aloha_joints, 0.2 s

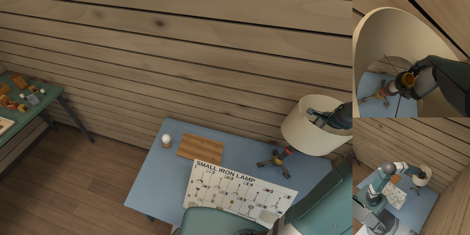R joints 26 26 105 14 2, 589 -234 1101, -3 4 -100, 89 -46 -4, 44, tips 18 15 124, 24 77 125, 6 73 125. Torso joints 742. Base. Camera 12 197 1693, 60 20 -78, 32 -95 0
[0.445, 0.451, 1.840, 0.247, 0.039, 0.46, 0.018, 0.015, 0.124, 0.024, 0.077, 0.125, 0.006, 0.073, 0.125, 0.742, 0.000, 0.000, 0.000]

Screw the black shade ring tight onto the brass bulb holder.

[0.429, 0.451, 1.836, 0.250, -0.075, 0.31, 0.010, 0.041, 0.118, 0.023, 0.061, 0.122, 0.006, 0.063, 0.122, 0.742, 0.000, 0.000, 0.000]
